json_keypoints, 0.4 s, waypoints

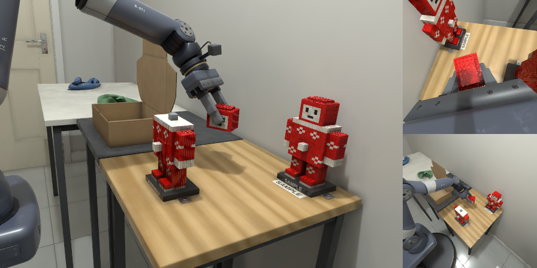R 580 -134 146, 29 -55 -78, -89 -45 -1, 47. Base. Camera 132 -676 321, 55 78 -30, 82 -56 6
{"arm": {"points": [545.7, -68.2, 240.3, 610.2, -119.1, 146.6, 549.9, -149.3, 145.7]}, "base": [0.0, 0.0, 0.000]}

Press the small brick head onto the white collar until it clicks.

{"arm": {"points": [487.0, -77.7, 297.6, 515.5, -151.8, 203.1, 458.0, -151.0, 202.7]}, "base": [-0.1, 0.0, 0.000]}
